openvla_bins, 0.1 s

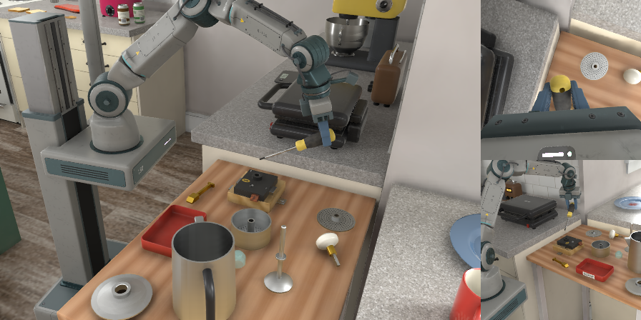R 218 -58 1086, 26 84 48, -2 50 -87, 32. Base. Camera 1493, 3 -87 -49

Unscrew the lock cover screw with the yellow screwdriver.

126 121 127 133 120 98 0 128 128 128
